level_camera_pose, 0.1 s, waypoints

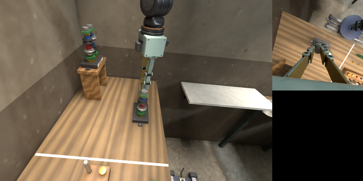R 73 356 520, 0 100 0, 22 0 -97, 28. Base. Camera 566, 5 62 78, 100 -8 0
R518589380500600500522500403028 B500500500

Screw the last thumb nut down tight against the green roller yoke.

R518589380500600500520500402014
